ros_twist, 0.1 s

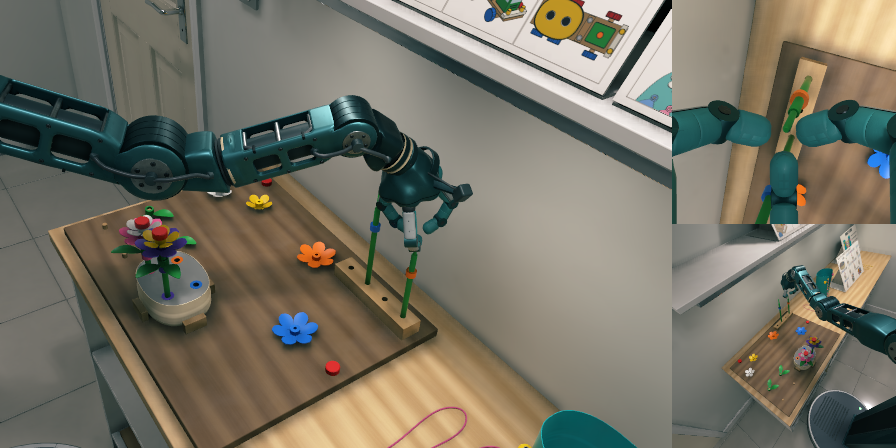R 711 -312 1024, 23 -11 -97, -93 27 -26, 20, tips 0 -18 136, 15 9 136, -16 9 136. Base. Camera 119 -850 1634, 49 62 -61, 82 -58 7

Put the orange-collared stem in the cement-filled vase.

twist: {linear: {x: 0.000, y: 0.002, z: -0.116}, angular: {x: 0.00, y: 0.00, z: 0.00}}
gripper: {position: 0.020}
thumb: {thumb_x: 0.000, thumb_y: 0.000, thumb_z: 0.000}
index: {index_x: 0.000, index_y: 0.000, index_z: 0.000}
middle: {middle_x: 0.000, middle_y: 0.000, middle_z: 0.000}
cmd_vel: {linear: {x: 0.000, y: 0.000}, angular: {z: 0.00}}
